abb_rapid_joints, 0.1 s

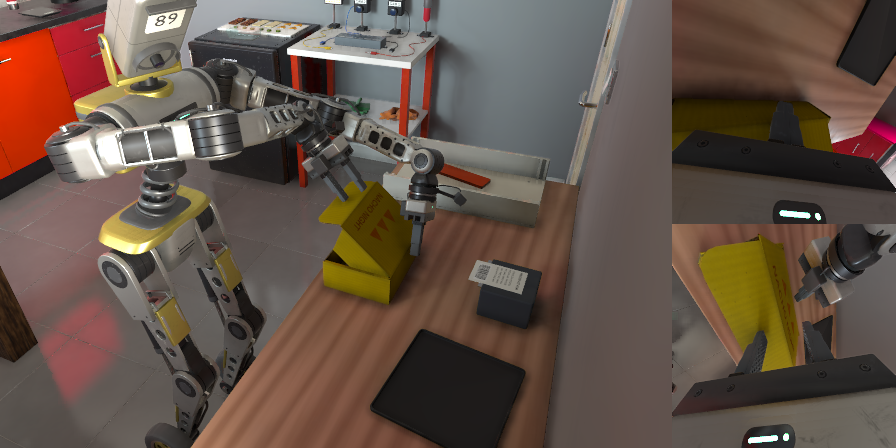R joints 103 -14 -105 85 64 -79 12, 456 150 206, 64 3 -77, 77 4 64, 50. L joints 71 22 -70 41 95 -73 15, 618 156 82, 9 -46 -88, 5 -88 47, 0. Torso joints 451. Base. Camera 924 -795 841, -39 72 -57, 89 46 -2
T_ROB_R: MoveAbsJ [103.0,-13.6,-105.0,85.3,64.0,-79.0,12.4], vmax, fine, tool0;
T_ROB_R: g_MoveTo 50.5;
T_ROB_L: MoveAbsJ [71.0,22.1,-69.9,40.8,95.2,-72.5,15.4], vmax, fine, tool0;
T_ROB_L: g_MoveTo 0.0;
Set_torso [451.1];
Set_base [0.0,0.0,0.0];

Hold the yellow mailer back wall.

T_ROB_R: MoveAbsJ [102.4,-13.6,-105.7,85.0,63.2,-78.5,12.7], vmax, fine, tool0;
T_ROB_L: MoveAbsJ [69.8,24.0,-71.0,44.6,95.6,-71.0,17.0], vmax, fine, tool0;
Set_torso [450.1];
Set_base [0.1,0.1,0.0];
